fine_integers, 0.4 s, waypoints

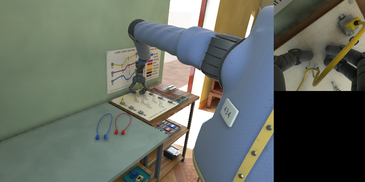R 234 -1186 24, 1 -13 -99, -100 -7 0, 21, tips 0 -23 159, 15 21 160, -15 20 160. Base. Camera 399 287 684, -10 -91 -40, -100 9 5
23365,-118573,2440,22293,-20843,1499,2146,0,-2324,15870,1517,2107,16034,-1517,2037,15993,0,0,0

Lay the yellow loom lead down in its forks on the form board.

23317,-118506,3090,22250,-20804,1525,2294,0,-2439,15897,1517,2191,16035,-1517,2131,15991,5,5,-1
